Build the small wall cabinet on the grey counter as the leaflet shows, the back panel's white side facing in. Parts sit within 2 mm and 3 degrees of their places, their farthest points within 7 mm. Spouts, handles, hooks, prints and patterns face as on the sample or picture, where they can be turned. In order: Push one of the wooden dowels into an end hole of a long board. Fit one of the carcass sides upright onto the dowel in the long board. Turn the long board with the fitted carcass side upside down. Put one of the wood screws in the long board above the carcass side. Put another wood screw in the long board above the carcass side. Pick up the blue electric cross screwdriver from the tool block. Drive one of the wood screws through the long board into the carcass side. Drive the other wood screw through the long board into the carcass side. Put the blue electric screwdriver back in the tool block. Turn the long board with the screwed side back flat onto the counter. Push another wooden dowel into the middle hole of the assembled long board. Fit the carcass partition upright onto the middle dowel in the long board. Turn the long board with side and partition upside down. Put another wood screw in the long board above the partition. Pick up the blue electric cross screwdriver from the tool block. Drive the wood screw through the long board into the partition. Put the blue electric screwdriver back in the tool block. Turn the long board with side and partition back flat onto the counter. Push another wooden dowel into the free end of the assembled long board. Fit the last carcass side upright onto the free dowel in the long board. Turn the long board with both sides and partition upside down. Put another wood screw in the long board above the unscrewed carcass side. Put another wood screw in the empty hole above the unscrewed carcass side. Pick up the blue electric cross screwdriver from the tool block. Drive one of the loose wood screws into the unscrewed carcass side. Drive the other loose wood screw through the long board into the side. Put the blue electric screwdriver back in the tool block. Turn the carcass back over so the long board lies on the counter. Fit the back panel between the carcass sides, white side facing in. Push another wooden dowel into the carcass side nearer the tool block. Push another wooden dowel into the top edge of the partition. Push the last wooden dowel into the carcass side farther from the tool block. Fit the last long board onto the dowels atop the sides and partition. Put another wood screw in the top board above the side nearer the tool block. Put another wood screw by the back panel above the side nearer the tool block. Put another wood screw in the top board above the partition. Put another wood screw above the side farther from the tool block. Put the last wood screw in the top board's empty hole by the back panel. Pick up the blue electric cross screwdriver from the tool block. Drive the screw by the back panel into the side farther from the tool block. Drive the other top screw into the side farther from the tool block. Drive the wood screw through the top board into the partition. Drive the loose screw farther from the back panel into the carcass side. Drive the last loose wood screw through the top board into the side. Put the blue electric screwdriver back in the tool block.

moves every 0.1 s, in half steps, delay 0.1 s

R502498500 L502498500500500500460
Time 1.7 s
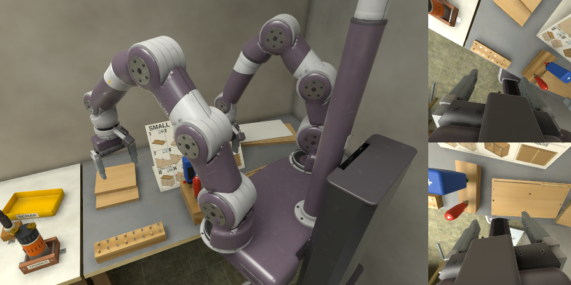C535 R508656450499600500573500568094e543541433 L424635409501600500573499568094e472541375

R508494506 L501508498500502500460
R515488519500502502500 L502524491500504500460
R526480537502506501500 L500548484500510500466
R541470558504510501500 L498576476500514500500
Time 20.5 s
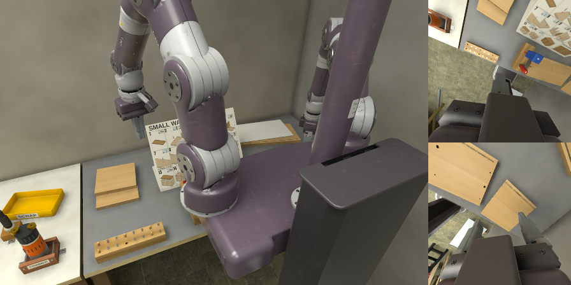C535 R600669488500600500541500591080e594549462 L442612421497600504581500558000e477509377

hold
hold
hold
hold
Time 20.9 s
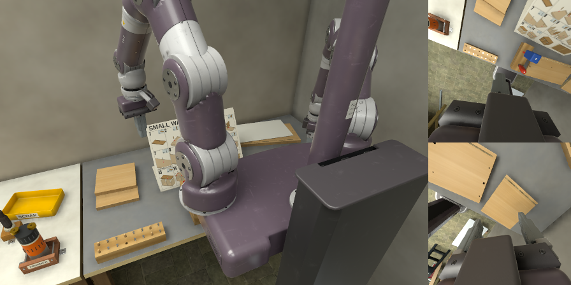C535 R601669487500600500543500590080e596549460 L443612422497600504582500557000e477509378

hold
R508512500
R517530504
R529554509
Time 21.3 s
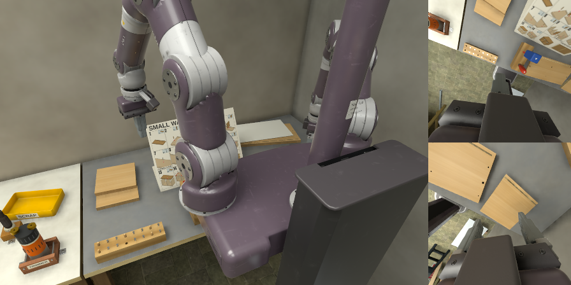C535 R602671488500600500543500591080e596550460 L443612422497600504582500557000e477508378

R540574513
R546582511
R544578512
R533556508
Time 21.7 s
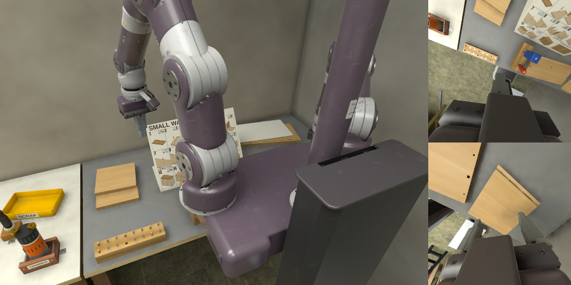C535 R611687490500600499542501591080e602564464 L443612422497600504582500557000e477508378

R519534503
R508514500
R502502500
hold
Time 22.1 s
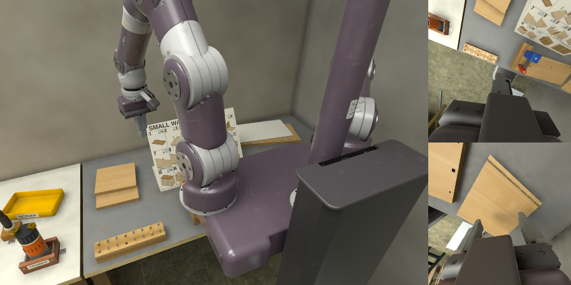C535 R615694492500600500543500591080e606574465 L443612422497600504582500557000e477508378

hold
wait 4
R499496496
hold
hold
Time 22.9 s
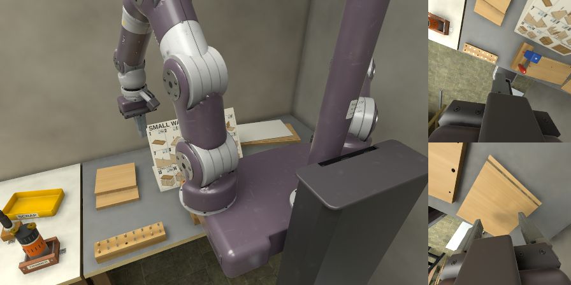C535 R615694492500600500543500591080e606574465 L443612422497600504582500557000e477508378

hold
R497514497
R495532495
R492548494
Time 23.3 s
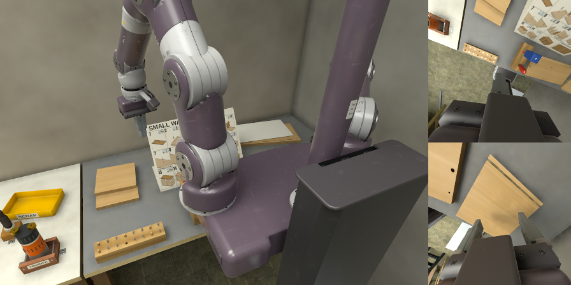C535 R615696491500600500543500590080e606575465 L443612422497600504582500557000e477508378

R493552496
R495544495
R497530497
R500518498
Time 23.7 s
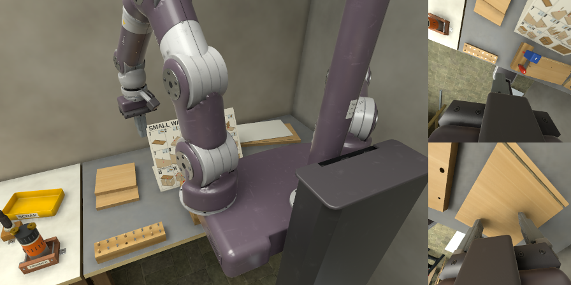C535 R613707491500600500543500590080e605585465 L443612422497600504582500557000e477508378

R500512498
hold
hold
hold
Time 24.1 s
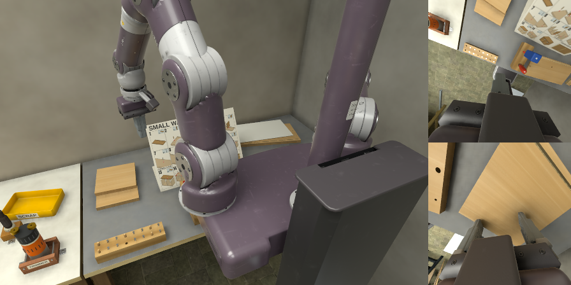C535 R613708491500600501542499591080e605587465 L443612422497600504582500557000e477508378

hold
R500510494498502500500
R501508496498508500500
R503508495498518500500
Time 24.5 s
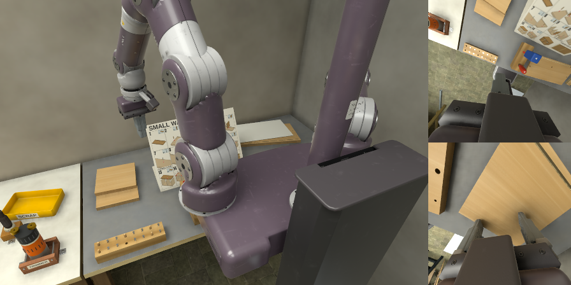C535 R613708492500600501543499590080e605587465 L443612422497600504582500557000e477509378

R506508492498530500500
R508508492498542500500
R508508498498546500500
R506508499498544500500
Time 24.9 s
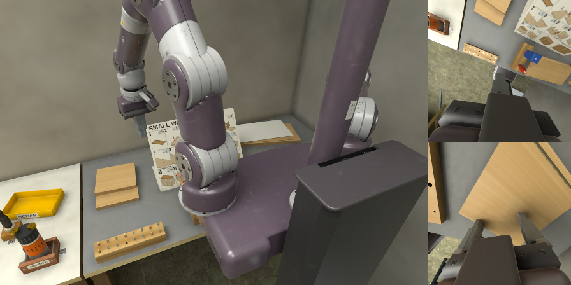C535 R615708492500600501564499577080e606588465 L443612422497600504582500557000e477508378

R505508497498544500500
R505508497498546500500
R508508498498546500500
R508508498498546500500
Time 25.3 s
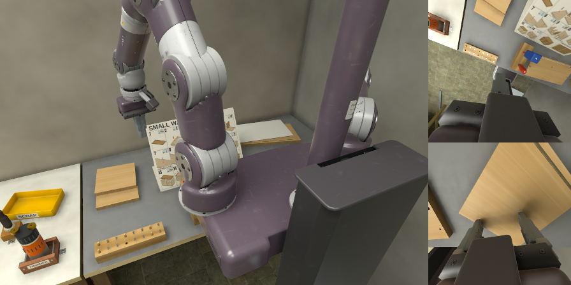C535 R616708492500600501585500552080e607588465 L443612422497600504582500557000e477509378

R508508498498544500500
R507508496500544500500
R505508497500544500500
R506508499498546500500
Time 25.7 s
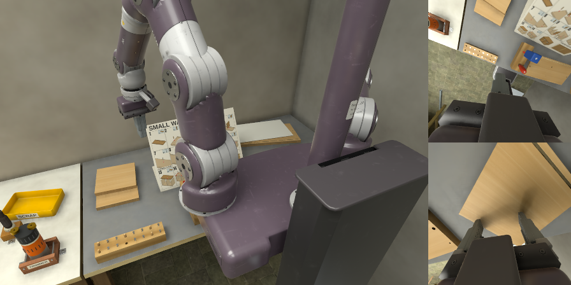C535 R618708493500600501598500521080e608588465 L443612422497600504582500557000e477508378

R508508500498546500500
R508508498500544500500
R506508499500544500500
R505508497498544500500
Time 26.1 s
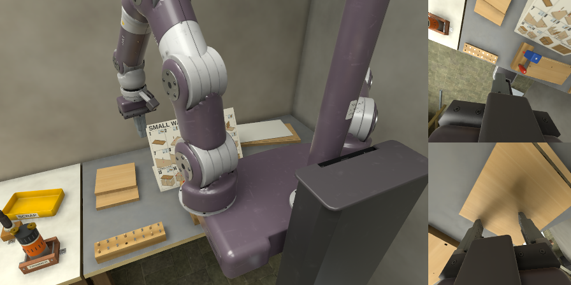C535 R619708494500600501599500488080e609589465 L443612422497600504582500557000e477508378

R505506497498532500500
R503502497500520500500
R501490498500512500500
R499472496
